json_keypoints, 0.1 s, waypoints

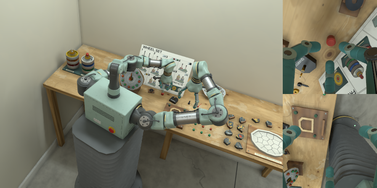R 353 -334 311, 0 1 -100, -99 17 0, 110, tips 0 -63 147, 54 31 147, -54 31 147. L 585 -69 63, 0 0 -100, 31 95 0, 38, tips 0 27 147, 23 -13 146, -23 -13 147. Base. Camera -794 -585 1409, 64 32 -70, 53 -84 10
{"right": {"points": [352.7, -334.9, 431.0, 416.5, -345.1, 310.8, 288.7, -323.1, 311.1], "thumb": [0.0, -63.1, 146.8], "index": [54.4, 31.4, 146.7], "middle": [-54.3, 31.1, 146.7]}, "left": {"points": [585.5, -70.0, 183.1, 593.8, -42.1, 63.2, 576.2, -96.8, 63.0], "thumb": [0.0, 26.7, 146.9], "index": [23.4, -13.4, 146.3], "middle": [-23.0, -13.2, 146.5]}, "base": [0.0, 0.0, 0.000]}

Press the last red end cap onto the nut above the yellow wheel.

{"right": {"points": [352.2, -334.6, 431.1, 416.6, -344.9, 311.0, 287.7, -322.7, 311.3], "thumb": [0.0, -64.1, 146.8], "index": [55.1, 31.8, 146.6], "middle": [-54.6, 31.8, 146.6]}, "left": {"points": [586.3, -71.2, 167.1, 595.1, -44.0, 47.1, 577.1, -98.4, 47.1], "index": [23.3, -14.0, 147.1], "middle": [-22.4, -12.7, 146.5]}, "base": [-0.5, 0.3, 0.000]}
